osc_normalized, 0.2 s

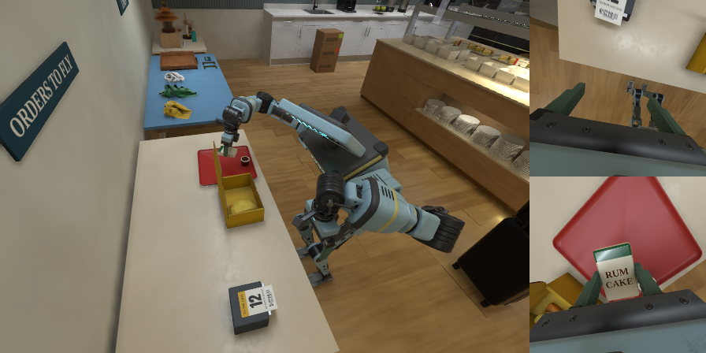R 553 -281 127, 14 -8 -99, -52 -85 -1, 57. L 414 394 263, 0 0 -100, 0 -100 0, 110. Base. Camera 711 734 893, -25 -69 -68, -95 30 5

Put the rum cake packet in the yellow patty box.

[-0.071, 0.135, 0.018, -0.004, -0.004, 0.316, 0.01, 0.000, 0.000, 0.000, 0.000, 0.000, 0.000, -1.00, 0.000, 0.000, 0.000]
